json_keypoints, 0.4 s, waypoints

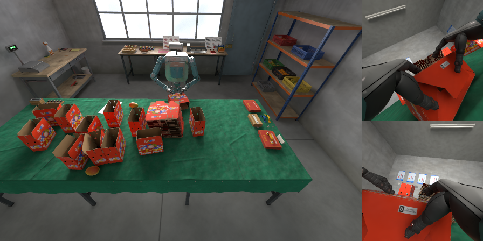R 613 -29 118, 60 63 -49, 67 -7 74, 96, tips 15 -12 123, 21 106 124, 4 106 125. L 575 84 94, 66 -37 -65, -64 18 -75, 92, tips 16 0 126, 20 -105 124, 4 -108 125. Base. Camera 2488 98 1322, -74 0 -67, -2 100 1
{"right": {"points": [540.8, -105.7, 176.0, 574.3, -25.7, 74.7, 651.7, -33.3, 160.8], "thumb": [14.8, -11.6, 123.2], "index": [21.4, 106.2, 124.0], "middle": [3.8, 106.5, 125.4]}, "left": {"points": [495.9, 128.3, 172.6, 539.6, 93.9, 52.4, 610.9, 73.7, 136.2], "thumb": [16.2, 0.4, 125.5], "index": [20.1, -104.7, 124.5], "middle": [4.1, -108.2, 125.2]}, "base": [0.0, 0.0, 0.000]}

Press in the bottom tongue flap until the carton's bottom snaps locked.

{"right": {"points": [553.5, -57.9, 181.6, 577.2, 17.1, 74.0, 653.0, 28.5, 161.1], "thumb": [15.0, -11.0, 123.5], "index": [21.3, 106.1, 124.3], "middle": [3.7, 106.6, 125.5]}, "left": {"points": [496.4, 128.5, 168.1, 543.1, 93.3, 52.8, 605.7, 75.2, 124.1], "thumb": [15.3, 0.3, 125.5], "index": [20.5, -100.4, 125.3], "middle": [4.4, -103.7, 126.1]}, "base": [0.1, 0.0, 0.000]}
